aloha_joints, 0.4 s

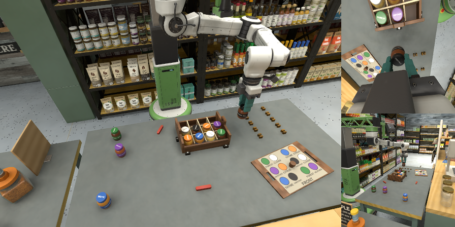R joints -93 80 93 110 -80 -91 73, 654 244 168, 0 0 -100, -100 1 0, 35. Torso joints 507. Base. Camera 1214 -148 689, -75 9 -66, 17 98 -7
[-1.627, 1.399, 1.615, 1.925, -1.391, -1.588, 1.277, 0.37, 0.507, 0.000, 0.000, 0.000]

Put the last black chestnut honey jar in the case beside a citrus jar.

[-1.585, 1.388, 1.612, 2.210, -1.402, -1.647, 0.954, 0.00, 0.506, 0.000, 0.000, 0.000]
